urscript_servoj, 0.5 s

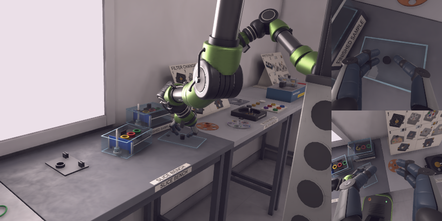R joints 7 -9 132 50 -92 74, 501 -160 331, 67 12 -74, 17 -99 0, 43, tips 0 -31 146, 12 29 147, -12 29 147. L joints -13 1 76 43 -76 24, 504 20 38, 53 -34 -77, -75 -62 -24, 30, tips 0 24 146, 12 -23 146, -12 -23 147. Torso joints 758. Camera -434 728 478, 80 -53 -28, -54 -84 4
servoj([0.1228, -0.1651, 2.3053, 0.8757, -1.6137, 1.2830]) # right
rq_move(168) # right
set_thumb([0.000, -0.031, 0.146]) # right
set_index([0.012, 0.029, 0.147]) # right
set_middle([-0.012, 0.029, 0.147]) # right
servoj([-0.2215, 0.0092, 1.3264, 0.7501, -1.3183, 0.4154]) # left
rq_move(195) # left
set_thumb([0.000, 0.024, 0.146]) # left
set_index([0.012, -0.023, 0.146]) # left
set_middle([-0.012, -0.023, 0.147]) # left
set_torso([0.758])

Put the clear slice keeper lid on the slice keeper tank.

set_thumb([0.000, -0.031, 0.145]) # right
set_index([0.012, 0.030, 0.147]) # right
set_middle([-0.012, 0.030, 0.147]) # right
servoj([-0.2208, 0.0178, 1.2918, 0.7547, -1.3018, 0.3960]) # left
rq_move(237) # left
set_thumb([0.000, 0.012, 0.146]) # left
set_index([0.012, -0.014, 0.146]) # left
set_middle([-0.012, -0.012, 0.147]) # left
